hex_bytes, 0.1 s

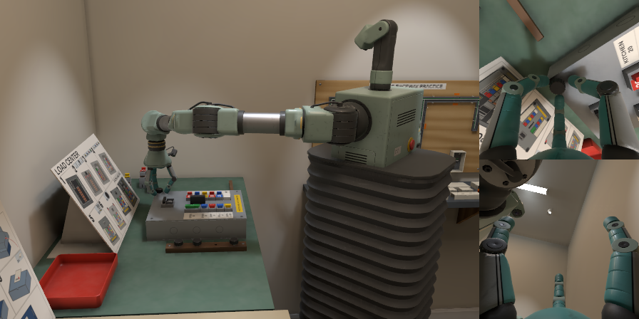R 432 259 1556, -9 -99 -12, -39 -7 92, 142, tips 0 -82 147, 71 41 147, -71 41 147. L -280 521 1368, 0 100 0, 100 0 -1, 35, tips 0 25 146, 22 -14 146, -22 -12 146. Base. Camera 604, 0 29 96, 100 -1 0

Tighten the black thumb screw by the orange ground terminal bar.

8008008008008008000008008008008008008008008008008068057A1800800800B968008008008008008007F47F180C800800800
